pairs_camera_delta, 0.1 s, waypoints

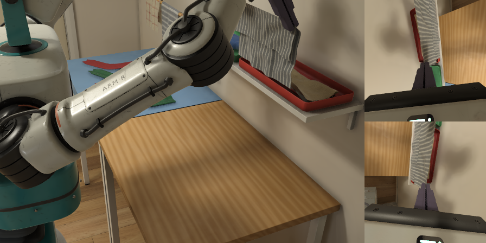R 231 -212 881, 50 58 65, 76 -64 -1, 2. L 145 -313 1058, 54 63 56, -76 64 0, 2. Base. Camera 1554, 0 -87 -50

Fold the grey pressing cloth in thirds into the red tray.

R: position x=+21 y=+0 z=+9 rotation rx=+0.5 ry=+0.9 rz=-1.5 grip=-2 | L: position x=+20 y=+0 z=+9 rotation rx=+0.5 ry=+0.9 rz=-1.5 grip=-2 | base forward=+0 left=+0 turn_left=+0.0
